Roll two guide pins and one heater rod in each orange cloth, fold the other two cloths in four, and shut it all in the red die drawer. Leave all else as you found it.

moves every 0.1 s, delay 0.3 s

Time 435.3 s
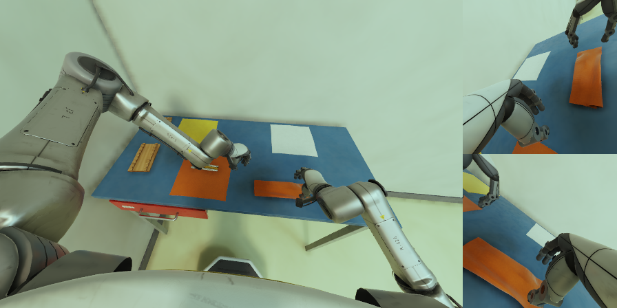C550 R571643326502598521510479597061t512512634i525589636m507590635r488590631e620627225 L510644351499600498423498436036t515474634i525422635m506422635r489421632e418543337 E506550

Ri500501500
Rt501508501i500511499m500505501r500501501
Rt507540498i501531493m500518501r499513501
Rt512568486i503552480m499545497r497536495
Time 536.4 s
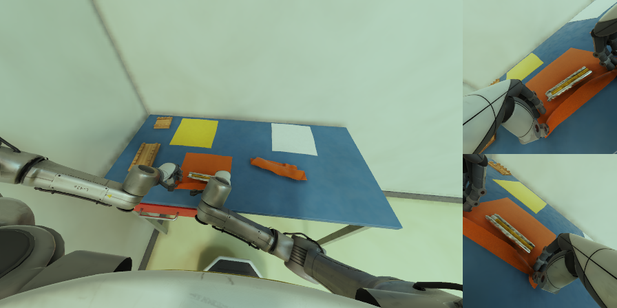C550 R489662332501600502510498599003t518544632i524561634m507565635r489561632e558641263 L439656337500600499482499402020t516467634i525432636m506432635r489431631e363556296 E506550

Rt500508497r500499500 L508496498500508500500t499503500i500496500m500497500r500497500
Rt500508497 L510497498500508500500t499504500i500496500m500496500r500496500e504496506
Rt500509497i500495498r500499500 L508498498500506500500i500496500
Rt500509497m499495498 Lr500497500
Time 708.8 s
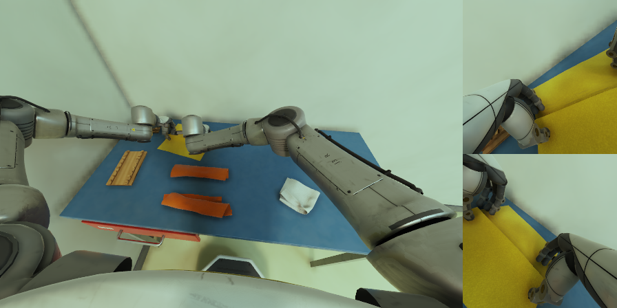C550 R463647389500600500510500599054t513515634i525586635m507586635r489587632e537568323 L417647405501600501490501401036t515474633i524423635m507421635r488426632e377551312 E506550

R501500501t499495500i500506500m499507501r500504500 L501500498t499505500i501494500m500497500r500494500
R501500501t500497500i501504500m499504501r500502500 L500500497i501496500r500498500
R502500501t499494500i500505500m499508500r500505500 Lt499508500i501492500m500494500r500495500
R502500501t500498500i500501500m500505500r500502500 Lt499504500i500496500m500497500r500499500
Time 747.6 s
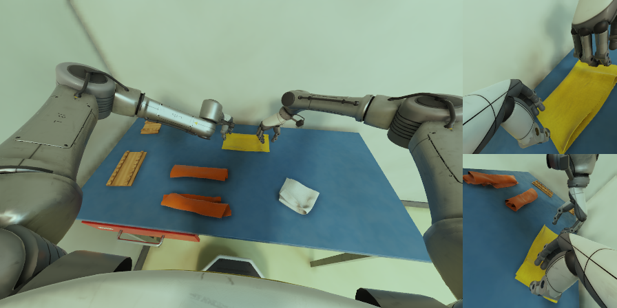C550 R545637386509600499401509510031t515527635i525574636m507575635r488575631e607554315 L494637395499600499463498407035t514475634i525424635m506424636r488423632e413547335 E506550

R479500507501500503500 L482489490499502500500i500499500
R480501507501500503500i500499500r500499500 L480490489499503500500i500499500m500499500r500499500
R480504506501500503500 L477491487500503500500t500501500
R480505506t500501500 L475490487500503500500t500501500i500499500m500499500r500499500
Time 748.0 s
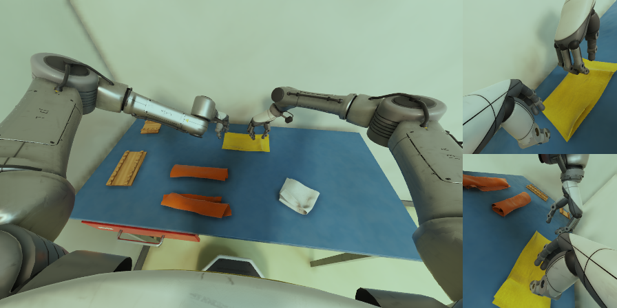C551 R533637391504600499401504510030t515528635i525573636m507574635r488574631e599557319 L488633392499600499459499409037t514476634i525423635m507423636r488422632e408543333 E506550

R481506505501500502500 L474490486500503500500
R483507504501500503500 L475491486499502500500
R490504502 L485495490499501500500
L496498496
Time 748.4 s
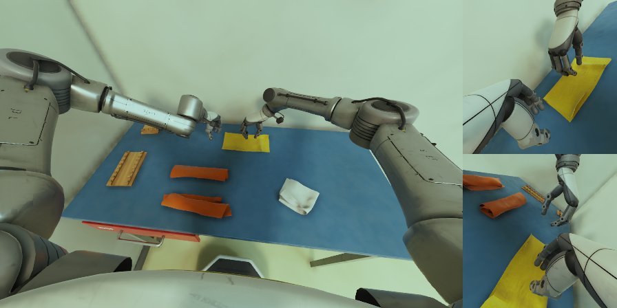C550 R525639394500600499400501510029t515528635i525573636m507573635r488573631e592561322 L478629387500600499455499411039t514477634i525422635m507422636r488421632e398539328 E506550

R501499499
hold
hold
hold
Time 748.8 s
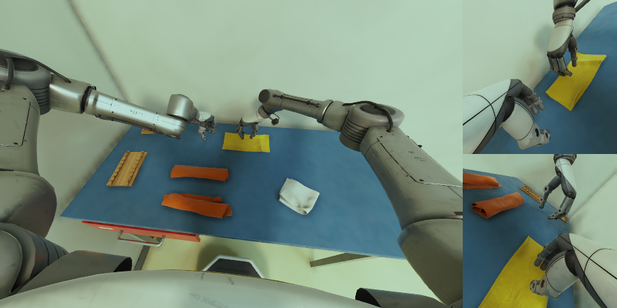C550 R521640396498600500401498510028t515529635i525573636m507573635r488573631e588564323 L473627384500600498454498411039t514477634i525422635m507422636r488421632e391536324 E506550

hold
R501498498
hold
hold
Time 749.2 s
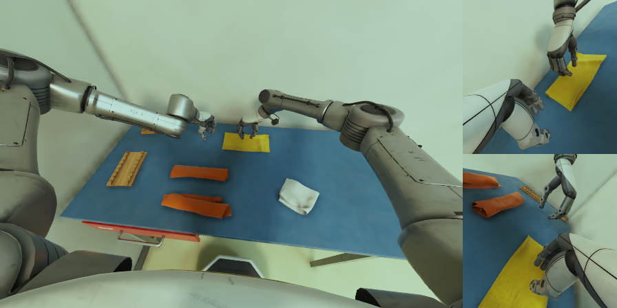C550 R521641396498600500401498510028t515529635i525573636m507573635r488573631e587564323 L473627384500600498454498411039t514477634i525422635m507422636r488421632e391536324 E506550

hold
R501506497t500499500i500501500
R501514496r500501500
R501515497e491510502
R501511498
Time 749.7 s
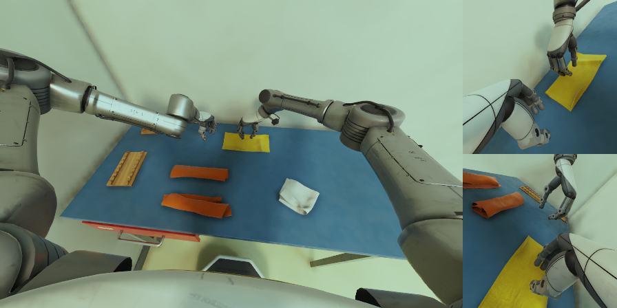C550 R521641396498600500401498510028t515529635i525573636m507573635r488573631e588564323 L473627384500600498454498411039t514477634i525422635m507422636r488421632e391536324 E506550

R501507498
R500505498
hold
R501501498500499500500
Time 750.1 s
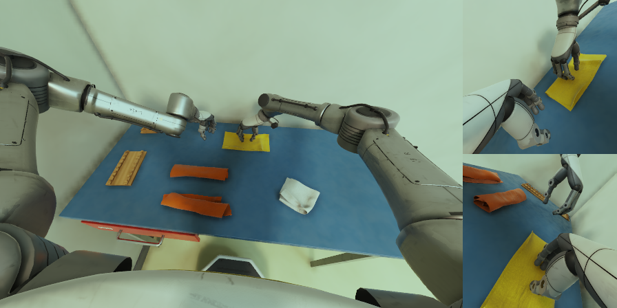C551 R521646395498600500401498510030t515528635i525574636m507573635r488574631e586565323 L473626384500600498454498411039t514477634i525422635m507422636r488421632e391536323 E506550

Rt500502500i500498500m500499500r500498500
Rt500503500i500499500
Rt501508498i500496499m500498499r500495500
Rt501513497i499494498m500497499r500494500
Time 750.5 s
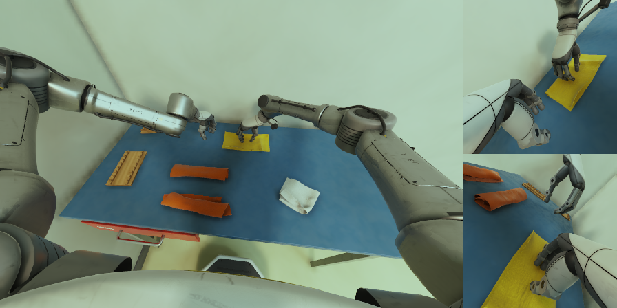C550 R521647395498600500400498509029t515528634i525574636m507573635r488574631e586567323 L473626384500600498454498411039t514477634i525422635m507422636r488421632e391536324 E506550

Rt501513497i499493498m500496499
R500499498t500510498
Rt500506498i500496499r500498500
Rt499505499i500497500m500497500r500498500
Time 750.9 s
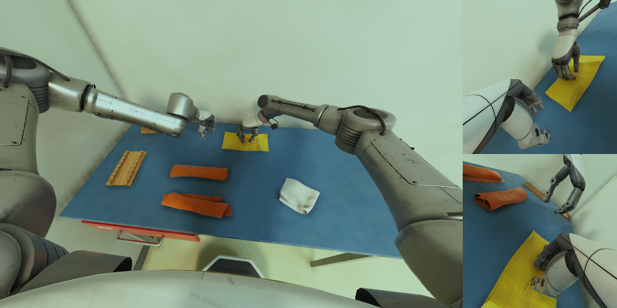C550 R521647395498600500400498509017t516537633i524568634m507571634r488569631e585567323 L473626384500600498454498411039t514477634i525422635m507422636r488421632e391535324 E506550

Rt499503499i500497500r500498500
Rt499502500r500498500
Rt499503500i500497500m500497500r500497500
Rt499503500
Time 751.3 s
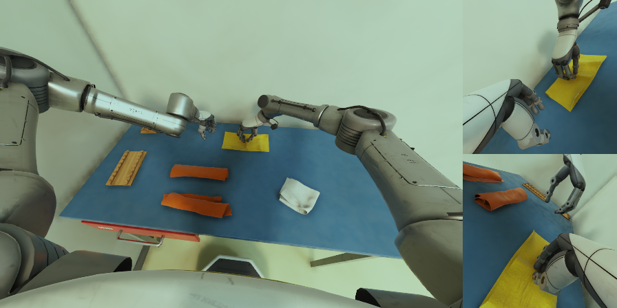C550 R521647395498600500400498509005t518545631i524564633m507567634r488566631e586567323 L473626384500600498454498411039t514477634i525422635m507422636r488421632e391535323 E506550

Rt499503499i500497499r500498500
Rt499501500i500498500m500498500r500497500
Rt499498501i500499500m500499500
Rt498496502i500501501
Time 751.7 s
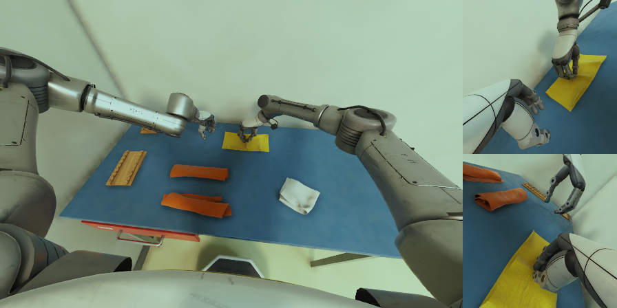C550 R521647395498600500400498509000t518547631i524562634m507564634r488563631e586567323 L473626384500600498454498411039t514477634i525422635m507422636r488421632e391535324 E506550

Rt499496502r500499500
R501500498t499496501m500500501r500499500
hold
Rt499497501r500499500
Rt499497501i501501501
hold
Rr500499500
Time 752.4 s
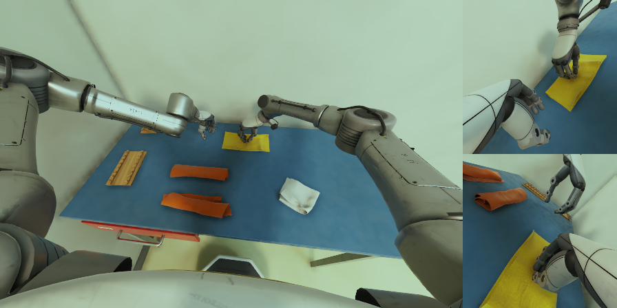C550 R521647395498600500400498509003t517543633i524562634m507563635r488559631e586567323 L473626384500600498454498411039t514477634i525422635m507422636r488421632e391535324 E506550

R500498499
R499496499
R499494498t499498501i500501500m500501500r500501500
R500492498t499496500i500503500m500503500r500505500
R500493498t499495500i500503500r500507500
R500495498t499492500i500507500m500506500r500511500
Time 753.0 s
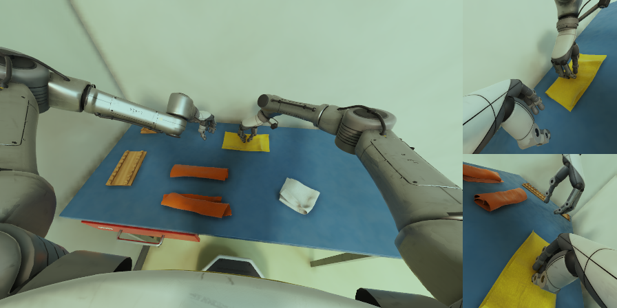C550 R521646395498600500400498509006t517540634i525562635m507563635r488558631e585567323 L473626384500600498454498411039t514477634i525422635m507422636r488421632e391535323 E506550

Rt499497500i500502500m500502500r500505500
Rt499495500i500505500m500504500r500506500
Rt499494500i500506500m500506500r500506500
Rt499492500i500508500m500508500r500508500
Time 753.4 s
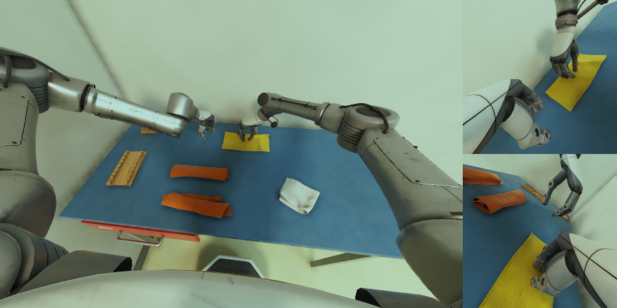C550 R521644395498600500400498509017t516534634i525567635m507567635r488567631e586565323 L473626384500600498454498411039t514477634i525422635m507422636r488421632e391535324 E506550

hold
hold
hold
hold
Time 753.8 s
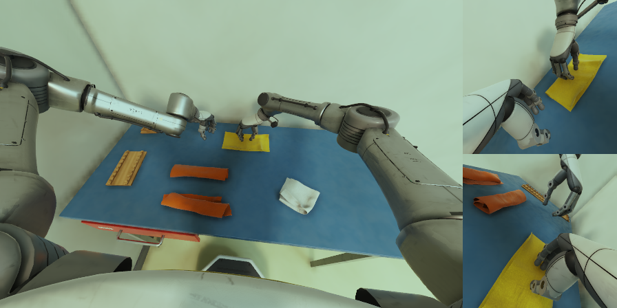C550 R521644395498600500400498509031t515527634i525574635m507574635r488575631e586565323 L473626384500600498454498411039t514477634i525422635m507422636r488421632e391535323 E506550

Rt499497500i500503500m500503500r500503500
hold
Ri500503500
hold
Rt499497500i500503500m500503500r500503500
Rt499496500i500503500
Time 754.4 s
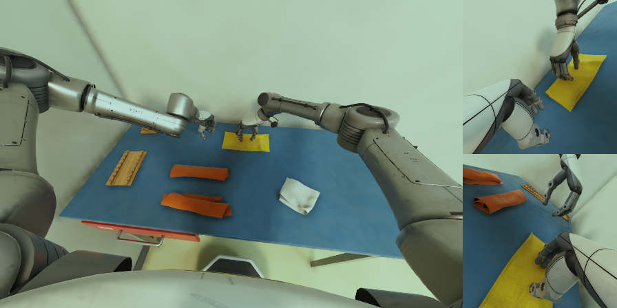C550 R521644395498600500400498509039t514523634i525579635m507579635r488579631e586565323 L473626384500600498454498411039t514477634i525422635m507422636r488421632e391535323 E506550

Rm500503500r500503500
hold
Rt500498500i500503500m500503500r500503500
R501499498t500498500
R501501498
R501503498
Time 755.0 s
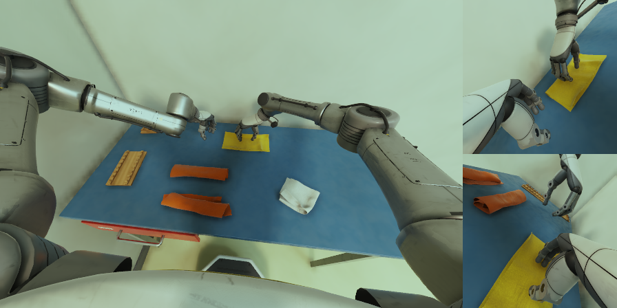C550 R521644395498600500400498509047t513519634i525582635m507583635r488583631e586565323 L473626384500600498454498411039t514477634i525422635m507422636r488421632e391535323 E506550

R501504499t500499500
R500504499
R500503498
R500503498
R501502498
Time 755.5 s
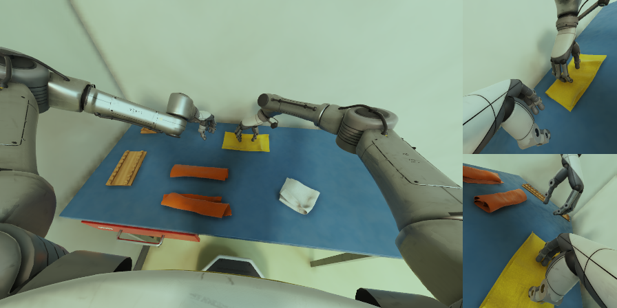C550 R521646395498600500400498509051t513518634i525584635m507585635r488585631e586566323 L473626384500600498454498411039t514477634i525422635m507422636r488421632e391535323 E506550

hold
R500502498t500501500i500499500r500497500
R499502498t500507500i499496500m500498500r500494500
R499502498t501512499i499493500m500497500
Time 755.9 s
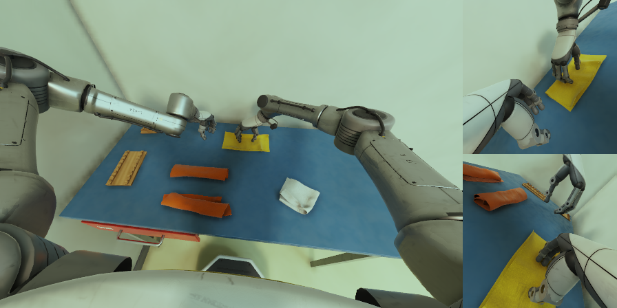C550 R521647395498600500400498509051t513517634i525584635m507584635r488585631e585567323 L473626384500600498454498411039t514477634i525422635m507422636r488421632e391535324 E506550

R498501498t501516498i499492499m500496499
R498502498t501514498i500493499m500495499r500497500
R498501499t500510498i500494499m500494499r500496500
R498501498t500507499i500495499r500495500
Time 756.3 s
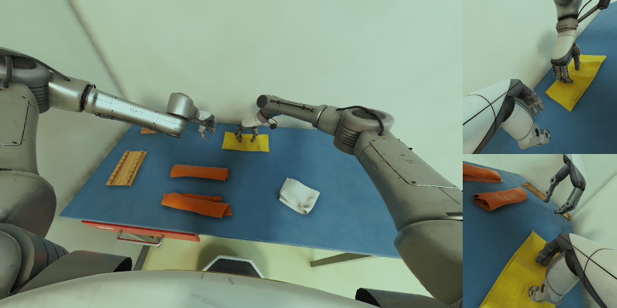C550 R520647396499600500400499509045t514521634i524581635m507583635r488580631e585567323 L473626384500600498454498411039t514477634i525422635m507422636r488421632e391536324 E506550

R498500498t499505499i500495499m500495500r500495500
R499500498t499504499i500496499
R499500499t499504499i500496500m500496500r500497500
R499500499t499504499i500497500r500497500
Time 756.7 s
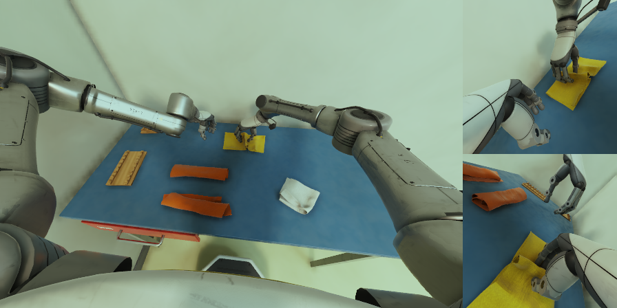C550 R519647395498600500400498509024t516535632i524574634m507577634r488576631e584568323 L473626384500600498454498411039t514477634i525422635m507422636r488421632e391535324 E506550

R499500499t499503500i500497500
R499500498t499503500i500497500m500498500r500497500
Rt499501500
Rt499499501i500499501m500499501r500497500
